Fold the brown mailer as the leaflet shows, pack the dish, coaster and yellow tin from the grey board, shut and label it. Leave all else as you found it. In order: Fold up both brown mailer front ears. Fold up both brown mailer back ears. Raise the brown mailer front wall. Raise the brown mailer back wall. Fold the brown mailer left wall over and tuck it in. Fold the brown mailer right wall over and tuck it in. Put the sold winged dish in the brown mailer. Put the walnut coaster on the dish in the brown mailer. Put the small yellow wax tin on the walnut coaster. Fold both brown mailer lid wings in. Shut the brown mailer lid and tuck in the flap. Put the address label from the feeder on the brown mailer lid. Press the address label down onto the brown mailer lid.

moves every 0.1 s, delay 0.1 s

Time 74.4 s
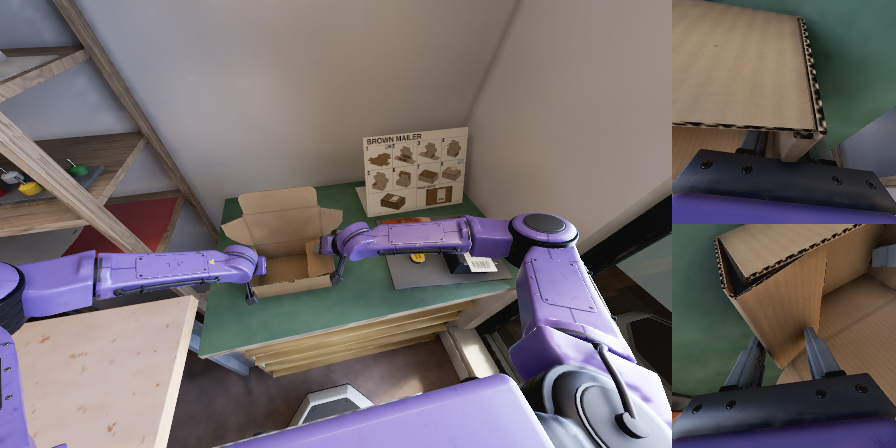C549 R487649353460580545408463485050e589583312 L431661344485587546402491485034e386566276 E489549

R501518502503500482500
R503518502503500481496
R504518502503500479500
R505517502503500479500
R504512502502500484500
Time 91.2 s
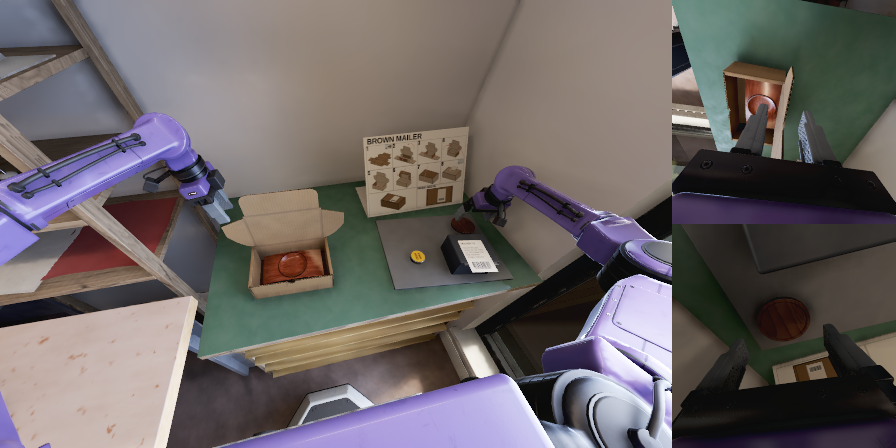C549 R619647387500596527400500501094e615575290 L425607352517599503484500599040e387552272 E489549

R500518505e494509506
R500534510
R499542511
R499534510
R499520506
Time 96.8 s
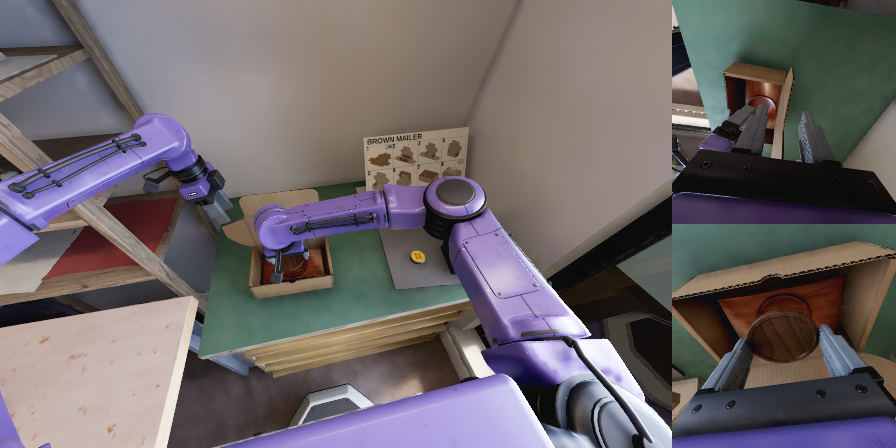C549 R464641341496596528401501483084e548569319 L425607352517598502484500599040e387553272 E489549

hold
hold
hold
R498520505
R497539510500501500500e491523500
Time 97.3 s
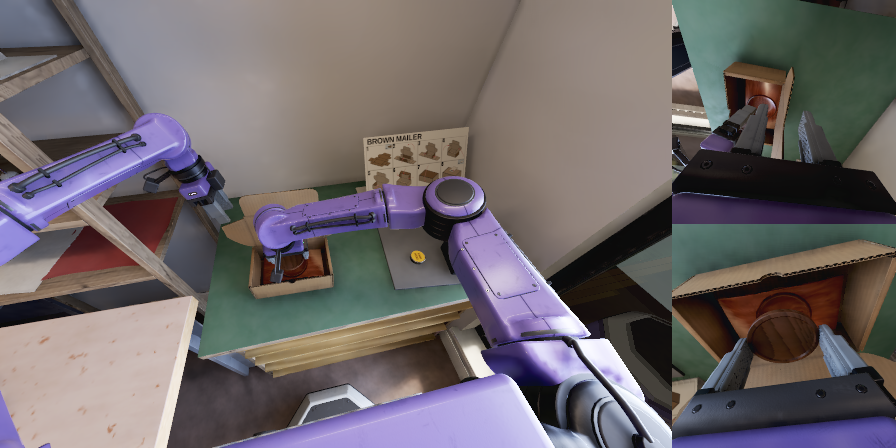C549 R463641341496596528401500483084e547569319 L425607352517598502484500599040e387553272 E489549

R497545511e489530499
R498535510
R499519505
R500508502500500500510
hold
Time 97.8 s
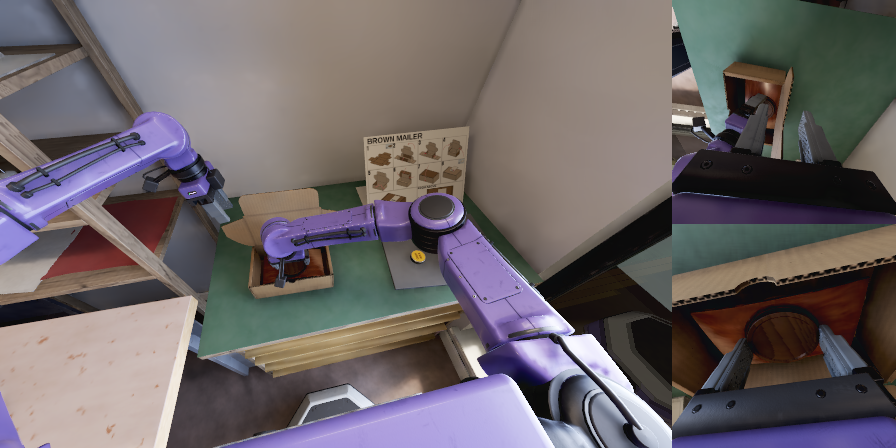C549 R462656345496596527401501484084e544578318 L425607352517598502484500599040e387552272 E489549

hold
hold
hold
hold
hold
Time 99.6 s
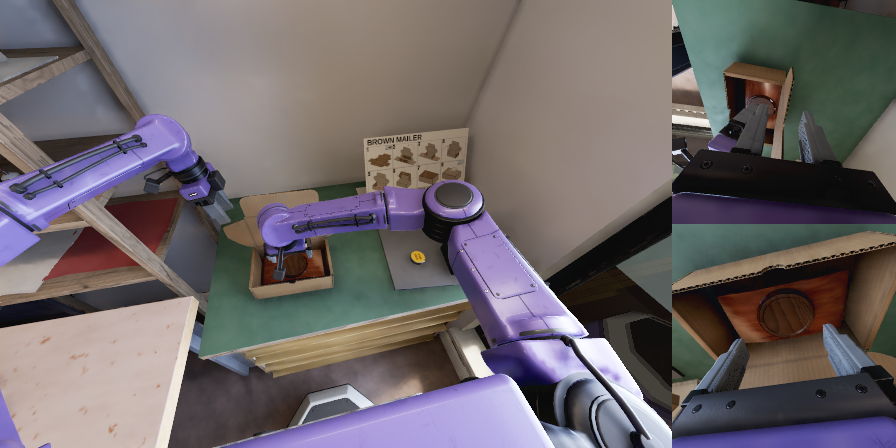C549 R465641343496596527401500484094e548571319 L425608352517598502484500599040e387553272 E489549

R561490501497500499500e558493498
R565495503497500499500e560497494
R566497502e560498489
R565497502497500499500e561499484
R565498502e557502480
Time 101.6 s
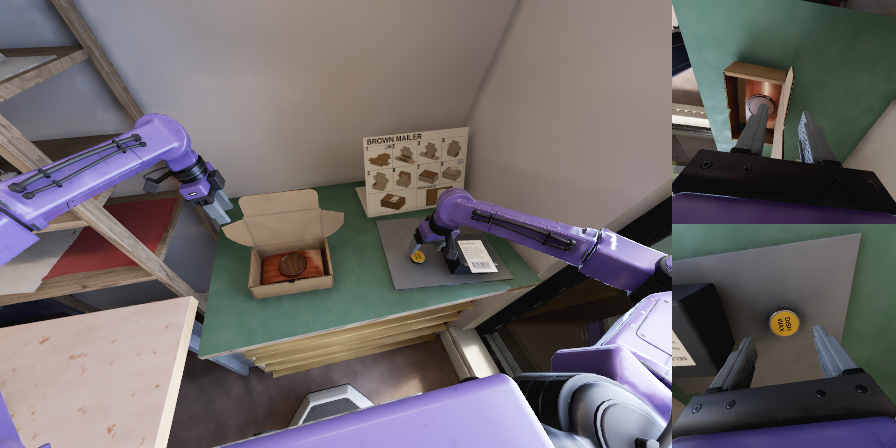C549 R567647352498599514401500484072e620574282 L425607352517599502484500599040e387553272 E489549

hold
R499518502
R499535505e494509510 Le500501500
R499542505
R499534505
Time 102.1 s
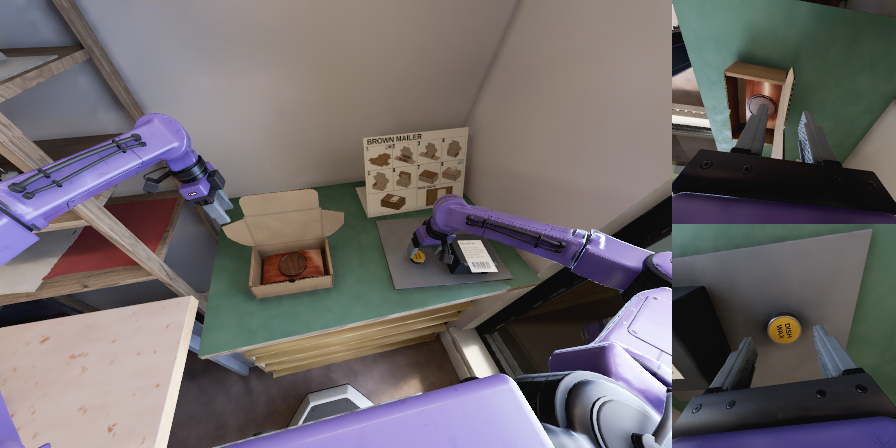C549 R567655354499599514401501485072e619575284 L425607352517599503484500599040e387552272 E489549

R499520503
hold
hold
R500500499
R500500500500500500468
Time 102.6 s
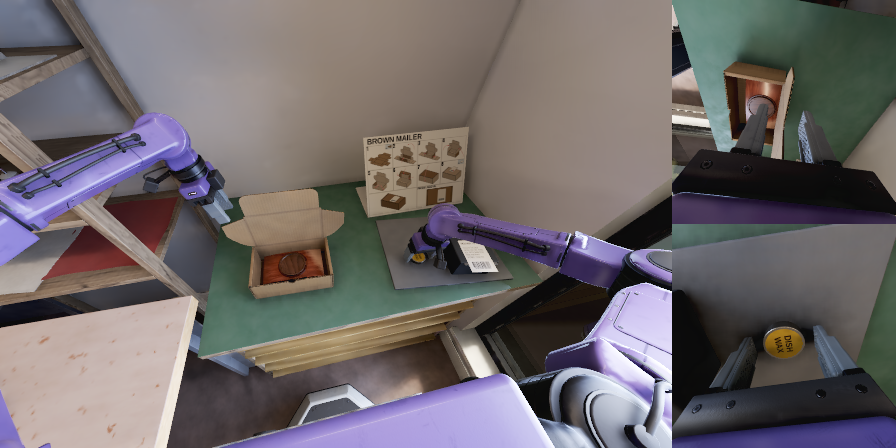C549 R567662355498599514401501485072e618577287 L425607352517598503484500599040e387553272 E489549

hold
hold
R500500500
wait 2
R498482499
R494463499
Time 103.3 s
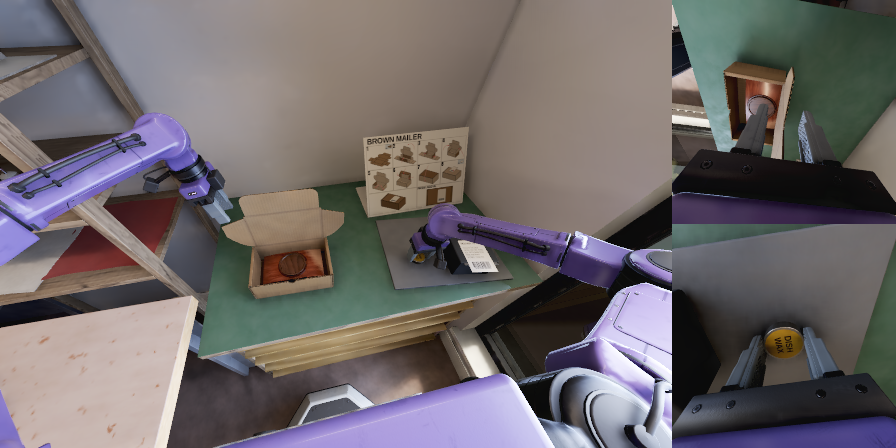C549 R567662354498599514401501485048e618577287 L425607352517599502484500599040e387553272 E489549

R486448498
R478446496
R468450495
R460458494
R450473493e483491524
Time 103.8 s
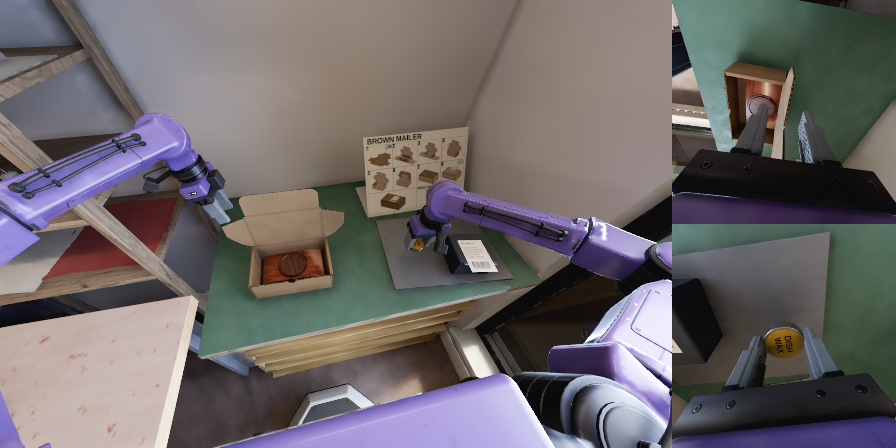C549 R558640353498599514401501485048e618572286 L425607352517599503484500599040e387553272 E489549

R443486492e475494531
R439496491
R439499491
R439500490e464492532
R439500490e460493531
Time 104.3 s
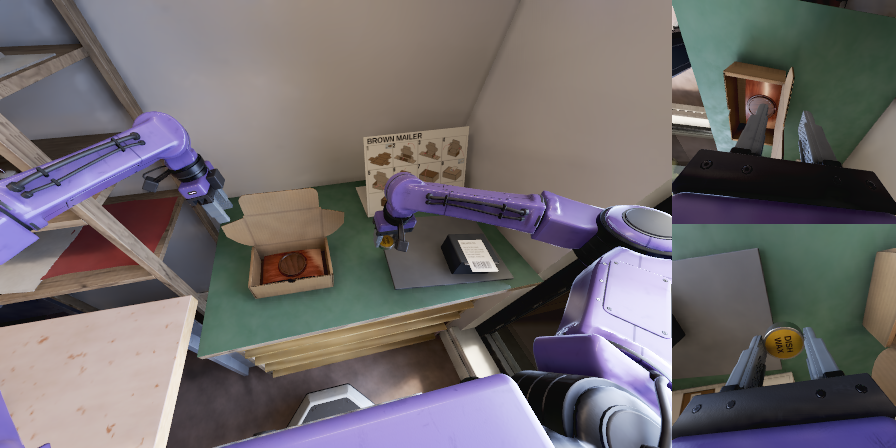C549 R532634349499599514401501485048e606568300 L425607352517599503484500599040e387552272 E489549

R439500490e457494529
R439500491e453496527
R439500491e451498524
R438501492
R439501492
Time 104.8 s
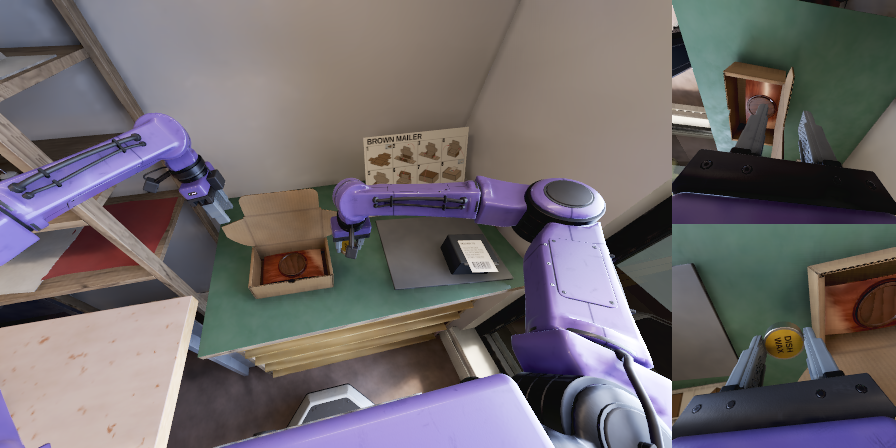C549 R503635345499599513401501485048e586565313 L425607352517599502484500599040e387553272 E489549

R439501492e446499513
R439500492e446501509
R439502493e443506506
R440508497e443509502
R444514501e446512498
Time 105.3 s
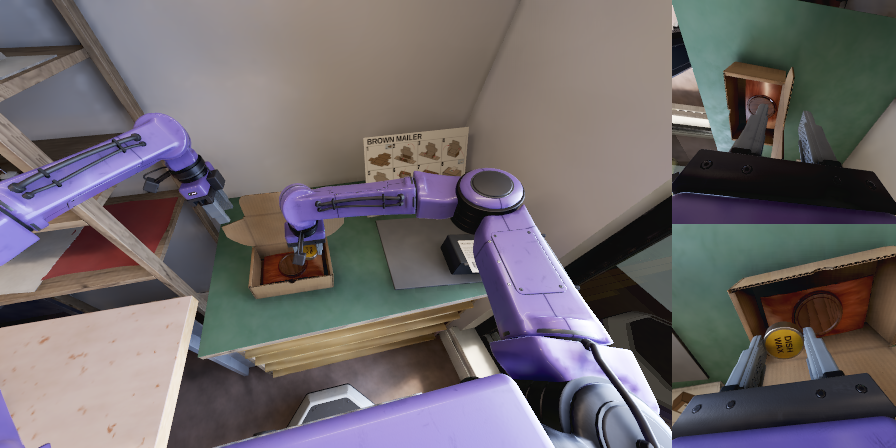C549 R475636342499599513401501485048e559565319 L425607352517599503484500599040e387553272 E489549

R462511503e464510497
hold
R497500502
hold
hold
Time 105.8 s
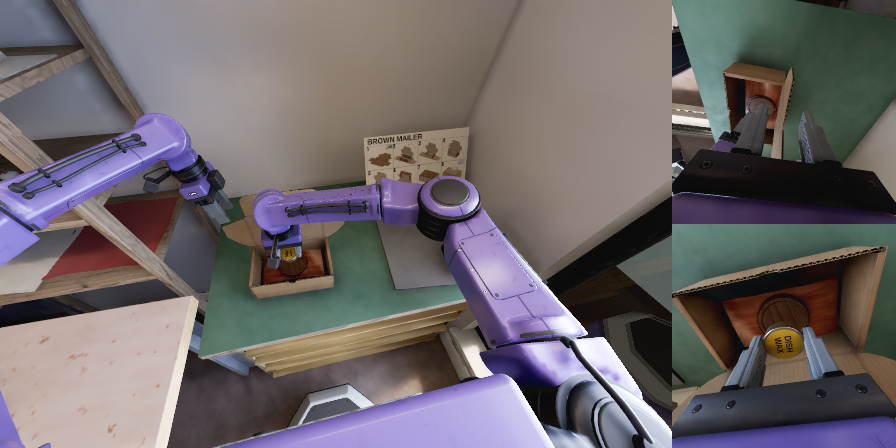C549 R463639342499599514401501485048e545568319 L425607352517598503484500599040e387553272 E489549

hold
hold
hold
R500500500
hold
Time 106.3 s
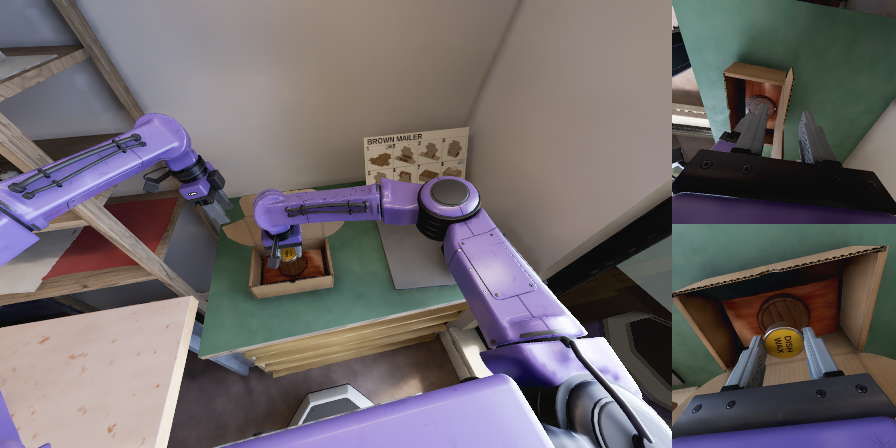C549 R463639342499599514401501485048e545569319 L425607352517598502484500599040e387553272 E489549

hold
R500500500
hold
hold
R500521503500499500500
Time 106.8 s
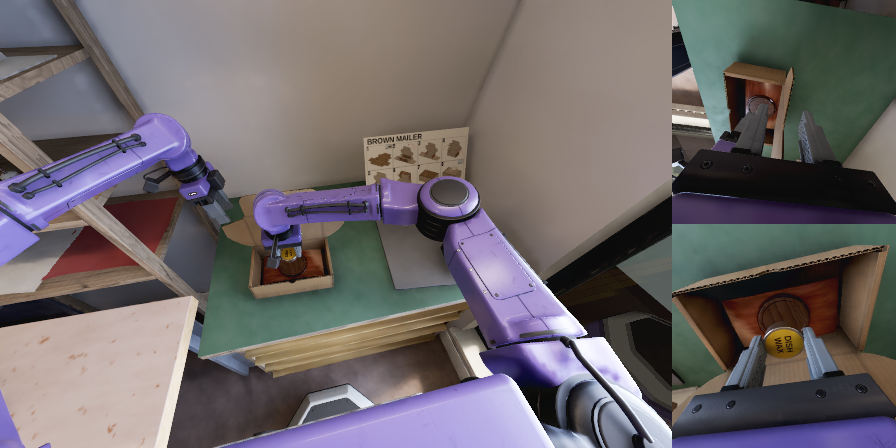C549 R463639342499599514401501485048e544569319 L425607352517598502484500599040e387553272 E489549

R500540506e495523500
R499547506e493528499
R499536506
R499520503
R500508501500499501514
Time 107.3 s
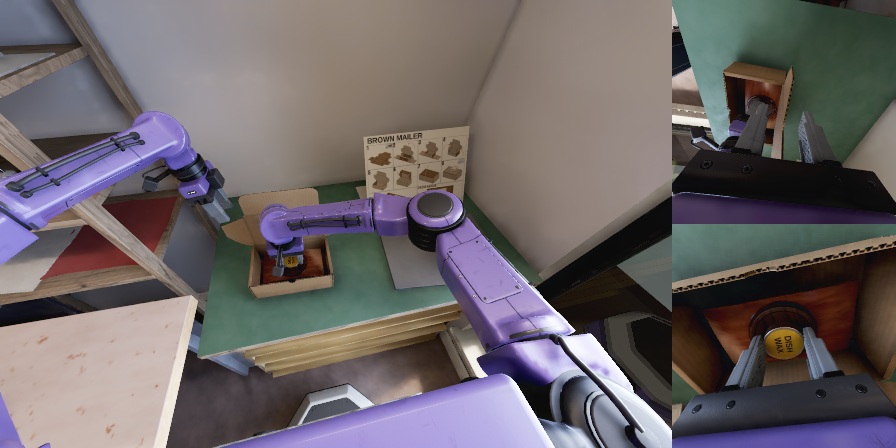C549 R462653344499599513401501484048e542576318 L425606352517598502484500599040e387552272 E489549

R501504499
hold
hold
hold
hold
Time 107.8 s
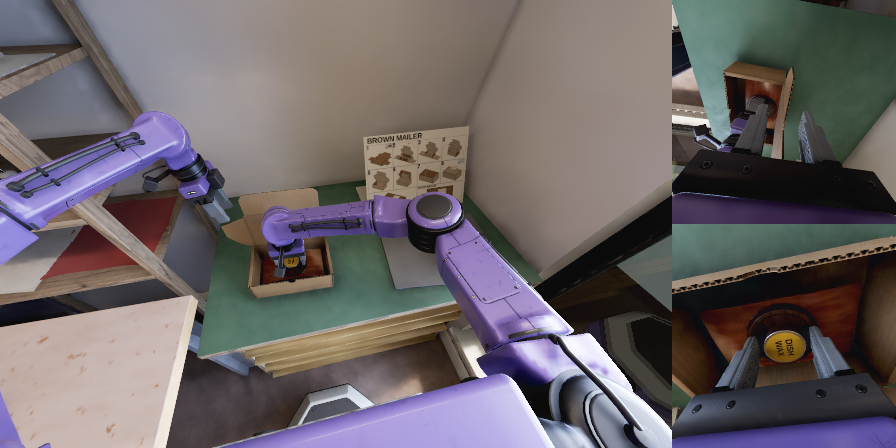C549 R462655345498599513402500483062e542577318 L425606352517598502484500599040e387552272 E489549

R500486499 L500502501
R501471498501499500500e505486502 L500504502
R502457495501490500500e512479502 L501504502500499500500
R505454492500479500500e519480502
R512455492500471500500e526482503 Le500499499
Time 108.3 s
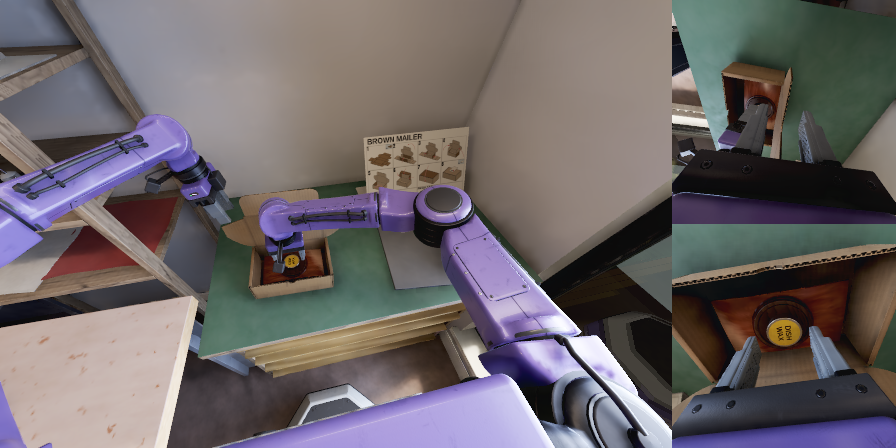C549 R463645343497599514403500476062e544573319 L425608353517598503484500599040e387553272 E489549

R521457494500469500500e535486502
R528460497500469500500e540489501
R533463499500469500500e542492499 L500501500
R536465501500469500500e542494497
R537466503500469500500e541497495
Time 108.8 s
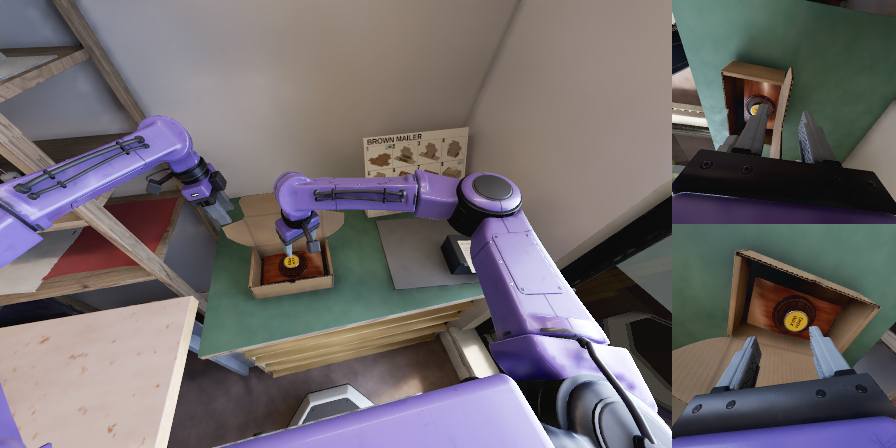C549 R474626341489599511425500433062e560567320 L425609353517598503483500599040e387553273 E489549

R538469507500470500500
R539472511500470500500
R539475515500469500500
R537478519500469500491e525505493
R528484526500469500500e512508497
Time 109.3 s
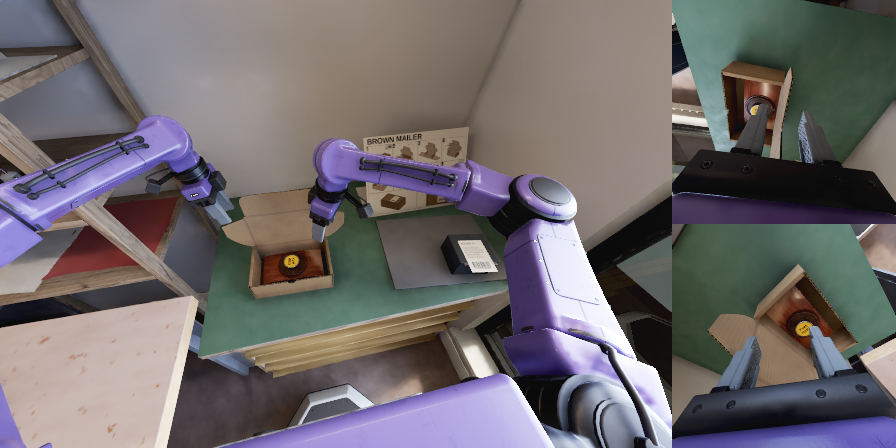C549 R491612346484599506465500406062e577566317 L425608353517598503483500599040e387553273 E489549

R517489534500469500480e497510502
R504495542500469500500e482509506
R496498543500471500500e472508508
R494501531501481500500
R496501515501491500500
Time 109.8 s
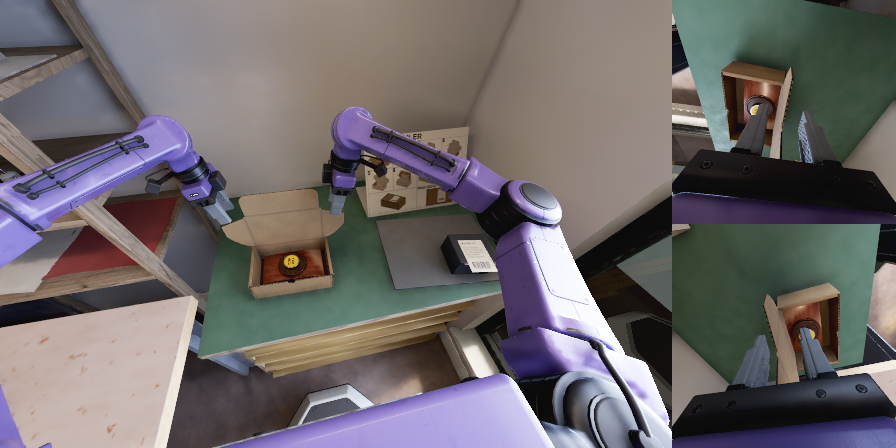C549 R496608362483598497513499401040e575570317 L425608353517599503483500599040e387553272 E489549

R499500503
hold
hold
hold
hold
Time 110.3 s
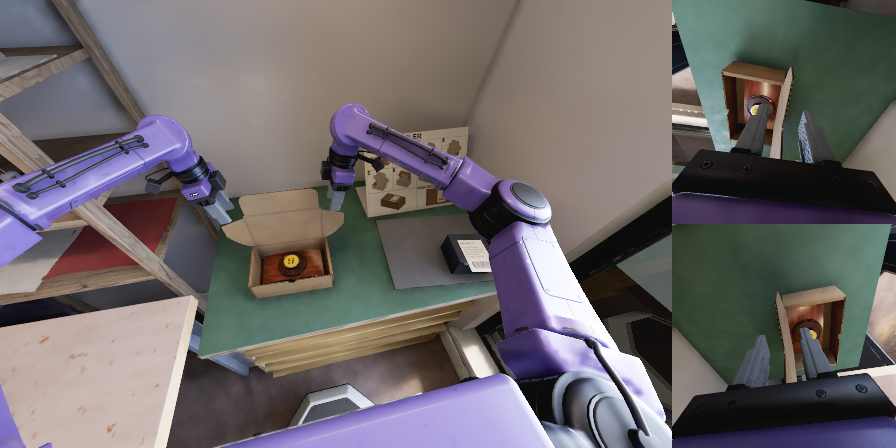C549 R495608364483598497517500401040e572570319 L425608353517599503483500599040e387553273 E489549

R501517501 L501517501
R502532501500500500482 L502533501500500500482
R502541501e504522499 L502542501e499510502
R501536502e503520499 L501536501e498513503
R500523500e502514499 L500522500e498510502
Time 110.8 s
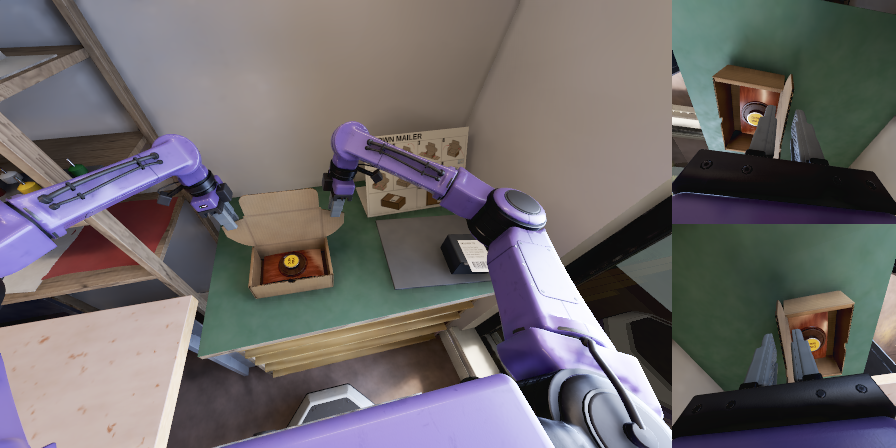C549 R496619365483598497517500401022e573574318 L426619354517599503483500599022e387556274 E489549

R500510499501500500478 L500510499500501500478e498509501
L500501499e499502499
R500501498500500500500
hold
R499501500500502500500 L500500501500498500500
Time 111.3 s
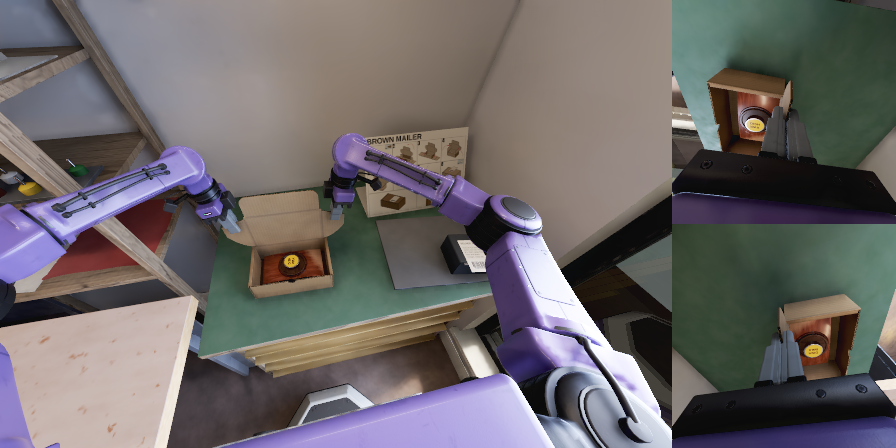C549 R496623365483598498517501401002e574578318 L426623353517599502484500599006e387559274 E489549

R500501498500509500500 L501500498500491500500
R500501495500517500500 L501500495500482500500
R499501492500525500500 L503500492500474500500
R499501491500530500500e508496498 L504500491500470500500
R498501490500533500500 L505500492500468500500e495489490
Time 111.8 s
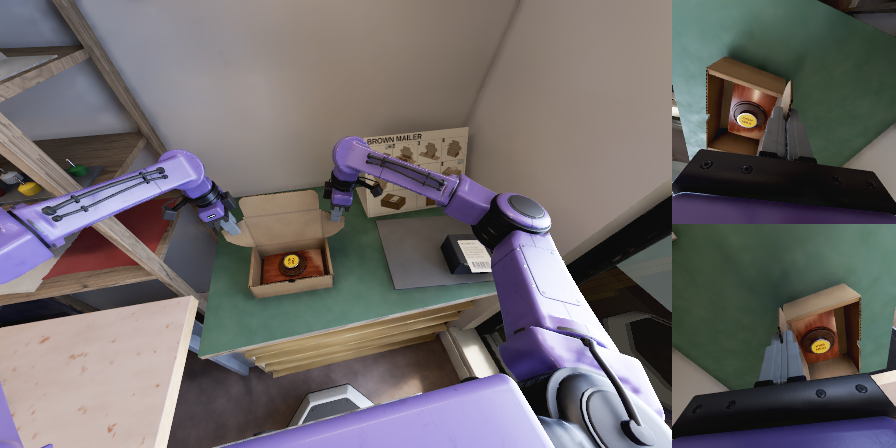C549 R496623363483598502494501400002e576577318 L426623352516599507461500592006e385557272 E489549

R497501491500534500500 L506500492500468500500e497490492
R496501491499534500500 L508500492500467500500e499490494
R495501491499533500500 L509500493500467500500
R494501492500533500500 L509500495499467500500
R493501493500533499500 L510500495499468499500
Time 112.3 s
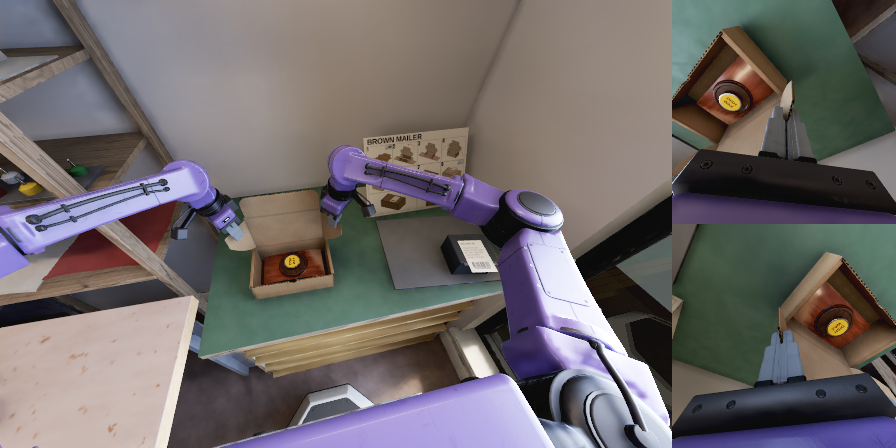C549 R495623358485598510445500417002e579574317 L429624348510598514420499560006e384551268 E489549

R492501493500533499500 L511500496500468499500
R491501494500533500500e488488503 L511500497500468500500e512485503
R491501494501533500500e488489502 L512500498501468500500
R490501494502532500500e487490502 L512500498502468500500
R491502493504531501500e486488502 L513501497504469499500
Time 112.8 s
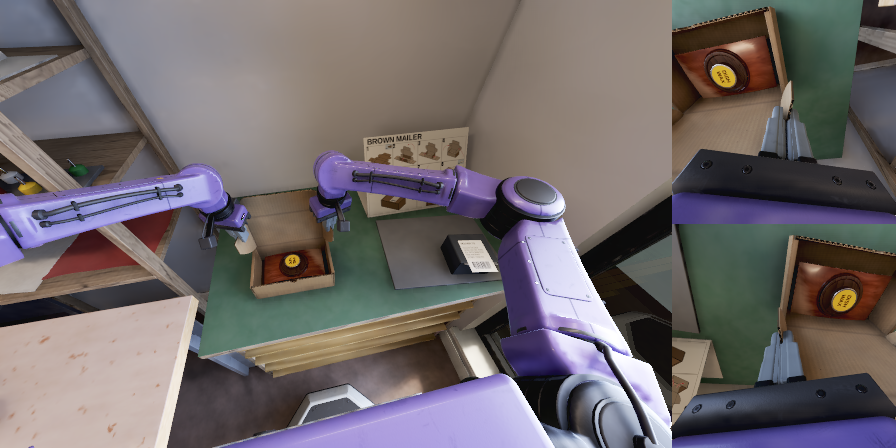C549 R491623355492598517410500456002e575567318 L433623346502598518401500513006e389544269 E489549

R491503492506529502500e489488501 L512502495507470499500
R493505489511525504500e494490500 L511504492512475500500
R495507486515519505500e499493499 L509507489517481501500
R498511484521511505500e505495498 L507510485522489502500
R501514482525505505500e504500499 L505514482526495503500
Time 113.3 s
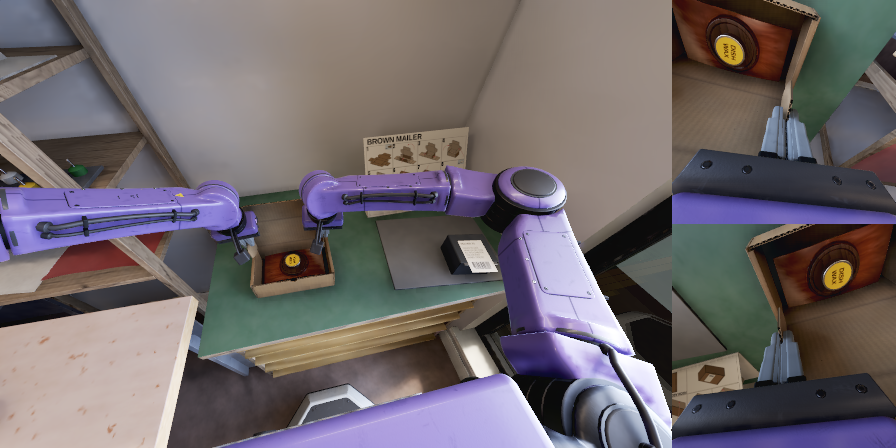C549 R488625351496594535400498495002e572563317 L437625343492594534404502472006e394534268 E489549

R502517481528501504500e502503500 L504517481528500504500e506491497
R503519482529500504500e495507502 L504520481528501505500e500507507
R502521485529499503500e486512504 L503522484529502505500
R502521487528499503500e481517506 L503522487529502505500e488543524
R501520490526499502500e479522506 L503521490527503505500e482556525
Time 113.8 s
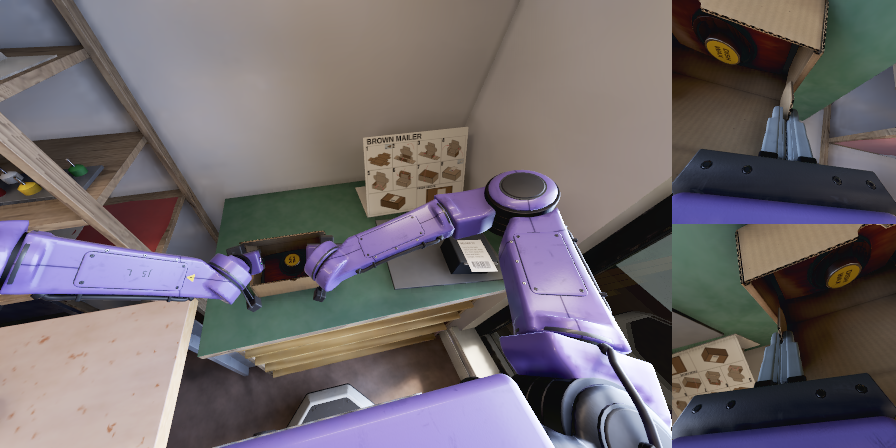C549 R489633343490568573400492494002e572565318 L438633335485568571404507473006e395533268 E489549

R501518492522498501500e483529504 L503519492523503505500e479562520
R500512495515498500500e492528502 L502513495516503504500e482550510
R501506497506498498500e500518500 L501506497507502503500e487530501
R501495502493498495500e510494498 L500496502493503502500e490497489
R501486506482497493500e517476497 L498488505482503501500e493472480
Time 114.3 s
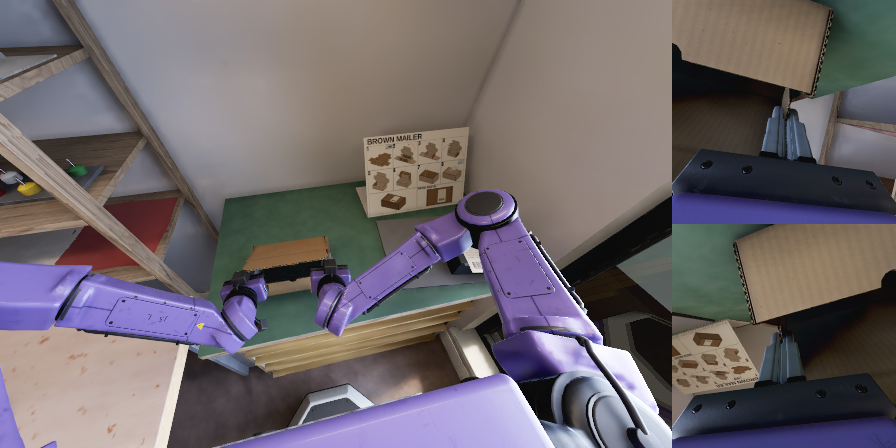C549 R490639340487546588401493489002e567576319 L439639332484547587403507478005e388555274 E489549

R500481508477497493500e519470495 L498484507476503500500e497460477
R499483509479498494500e514471495 L498484508478503499500e502464480
R499488507486499496500e506478496 L500489506485502498500
R499493505493500498524 L500494504492501498521
L500497502
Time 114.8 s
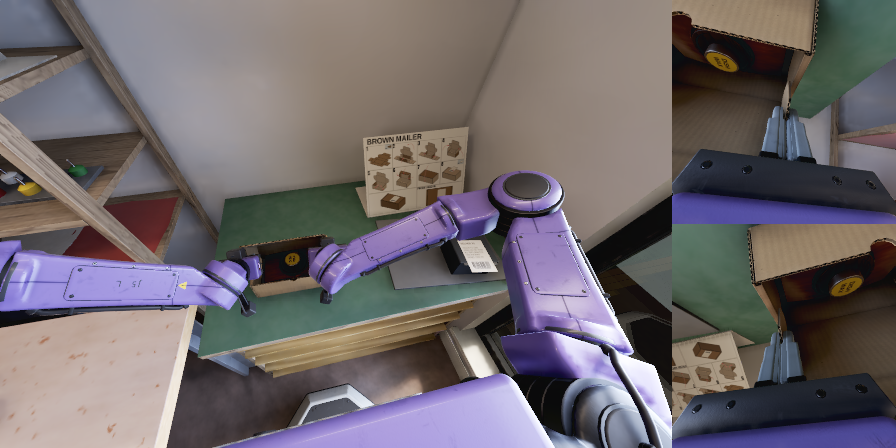C549 R490633343489572569401498486002e573565317 L438633335488571569402502481005e387541266 E489549

hold
L500499501
R500500500
R500500500500500500500
hold
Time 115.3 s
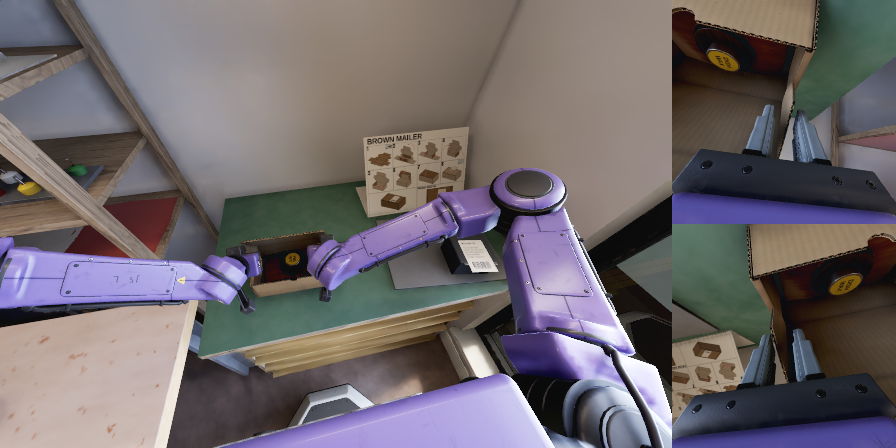C549 R490632343490572569401499487026e573563317 L438632335488572568402502481026e387540265 E489549

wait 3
R501500500 L500500499
hold
R501500499
hold
hold
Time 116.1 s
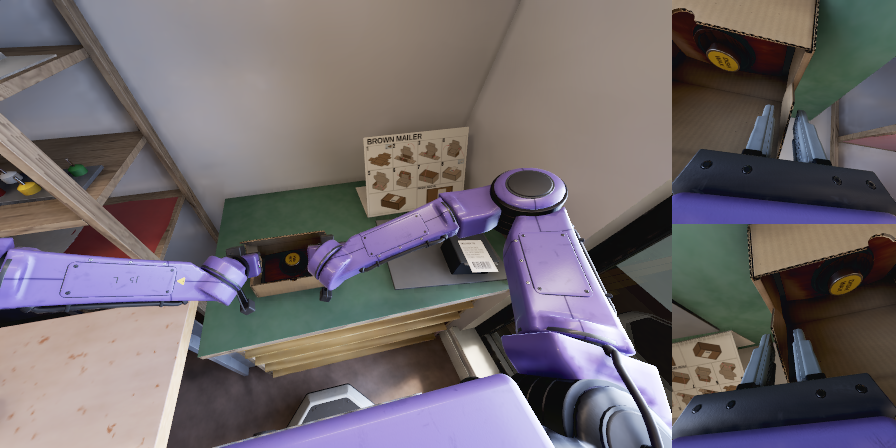C549 R490632343490572569401499487026e574563317 L438632335488572568402502481026e387541265 E489549

hold
R504485487500499500500 L503486489500499500500
R506471476500497499505 L503474478499499500492
R506462472501490493500e510476492 L488472474491502496500
R503463475501482486507e509479492 L469481477482507491491e469492437
R499464480501477481500e507479492 L458493493478509485500e466507442
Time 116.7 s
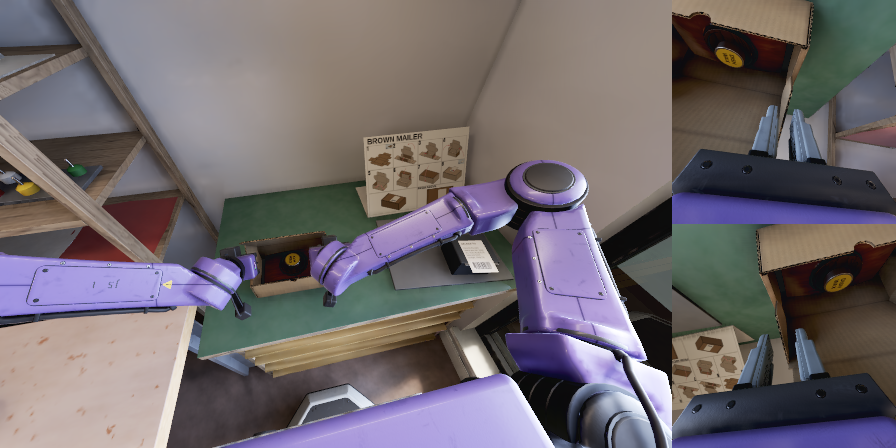C549 R492624337488572568402501482031e576558315 L437625329489574566402502481018e384536257 E489549

R496464483500474478505e506477491 L456503512479509481492e473520465
R494465485500473477500e502478492 L462514531482507480500e482529496
R492467487500472477503e497480493 L470521543485505480500e490533519
R485473490501472477500e487484498 L481525550487504481500e500534538
R476479493501472477500e476489502 L490527553488503482500e508536549
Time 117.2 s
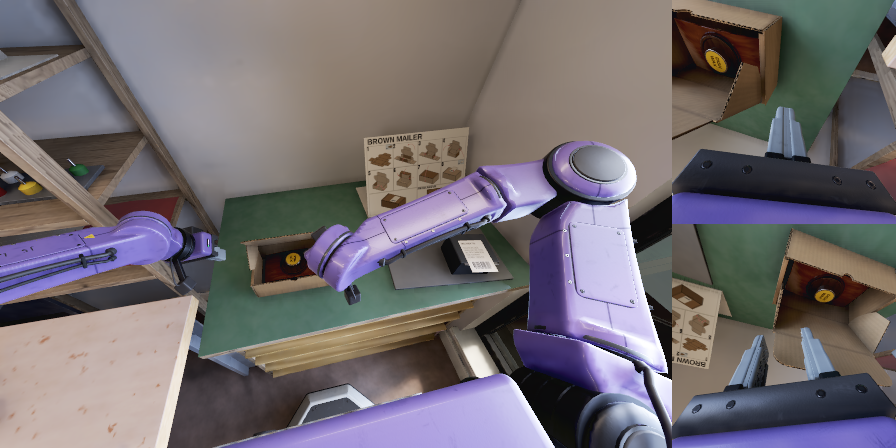C549 R491608329486576564422531446043e579548312 L420628335518590540404525489000e374545246 E489549

R466487496501472477500e466494506 L501529554489503482500e516540555
R459492499501472477505e460498507 L510530553489502481500
R457494501501472477500e457502507 L528530543488503480500
R457494501501472478500 L545528531488503479500
R459494500501472478500 L559525519488503479500
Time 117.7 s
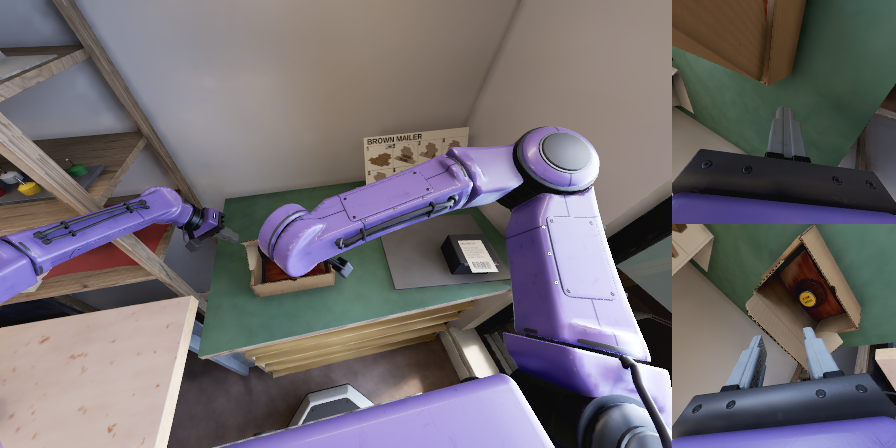C549 R475601327487580559469553421048e564545314 L421640359547586520414550486000e382563270 E489549

R459494499501472479500 L563523513488502480500
R469496499501479484500e467507500 L555519502490502484500
R483498499501489492503e483505500 L542515491493502488500
R495499500500496498500 L525508488
L513503491
